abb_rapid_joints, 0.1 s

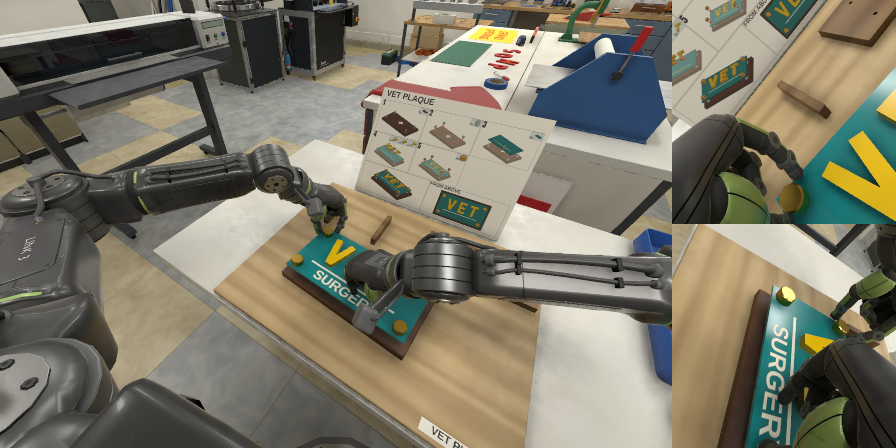R joints 92 17 -101 116 57 -53 51, 359 96 71, 1 1 -100, 49 87 1, 20, tips 15 23 124, 15 71 126, 6 44 74, -10 40 66, -21 39 60. L joints 75 63 -79 110 69 -55 21, 498 230 75, 0 1 -100, -87 49 0, 11, tips 3 -29 125, 27 -64 126, 6 -45 69, -10 -42 62, -21 -41 56. Torso joints 406. Base. Camera 95 33 528, 65 29 -70, 40 -92 0
T_ROB_R: MoveAbsJ [91.6,16.6,-101.2,116.4,57.2,-52.9,51.3], vmax, fine, tool0;
T_ROB_R: g_MoveTo 19.5;
T_ROB_R: Set_thumb [14.9,22.5,124.1];
T_ROB_R: Set_index [14.8,70.6,125.5];
T_ROB_R: Set_middle [6.4,43.5,74.5];
T_ROB_R: Set_ring [-9.6,40.1,66.4];
T_ROB_R: Set_little [-21.2,38.9,59.7];
T_ROB_L: MoveAbsJ [74.7,62.5,-79.2,109.8,69.5,-54.9,21.4], vmax, fine, tool0;
T_ROB_L: g_MoveTo 10.5;
T_ROB_L: Set_thumb [2.7,-29.2,124.7];
T_ROB_L: Set_index [27.0,-64.5,125.9];
T_ROB_L: Set_middle [6.5,-44.9,68.8];
T_ROB_L: Set_ring [-10.1,-41.8,62.3];
T_ROB_L: Set_little [-21.4,-41.2,56.3];
Set_torso [405.9];
Set_base [0.0,0.0,0.0];

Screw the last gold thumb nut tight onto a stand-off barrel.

T_ROB_R: MoveAbsJ [90.1,16.5,-102.4,116.0,55.2,-52.6,51.8], vmax, fine, tool0;
T_ROB_R: g_MoveTo 15.5;
T_ROB_R: Set_thumb [16.9,27.0,124.8];
T_ROB_R: Set_index [14.8,71.3,126.3];
T_ROB_R: Set_middle [6.3,43.6,74.6];
T_ROB_R: Set_ring [-9.6,40.1,66.6];
T_ROB_R: Set_little [-21.0,38.9,59.7];
T_ROB_L: MoveAbsJ [74.7,62.5,-79.2,109.6,69.7,-54.9,21.2], vmax, fine, tool0;
T_ROB_L: g_MoveTo 16.8;
T_ROB_L: Set_thumb [15.8,-25.2,124.7];
T_ROB_L: Set_index [15.0,-67.5,125.9];
T_ROB_L: Set_middle [6.4,-45.0,68.1];
T_ROB_L: Set_ring [-10.1,-41.8,62.4];
T_ROB_L: Set_little [-21.0,-41.2,56.2];
Set_base [0.1,0.0,0.0];
